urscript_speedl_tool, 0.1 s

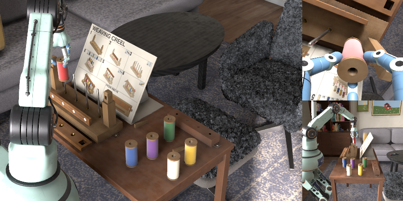R -379 1029 1733, 0 100 0, -55 0 83, 39, tips 0 -27 146, 24 14 146, -24 14 146. Base. Camera 1229, 0 58 82, 100 0 0

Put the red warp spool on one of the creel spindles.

speedl(in_tool([0.002, -0.001, 0.165, 0.00, 0.00, 0.00]), a=5)
rq_move(211)
set_thumb([0.000, 0.000, 0.000])
set_index([0.000, 0.000, 0.000])
set_middle([0.000, 0.000, 0.000])
set_base([0.000, 0.000, 0.00])
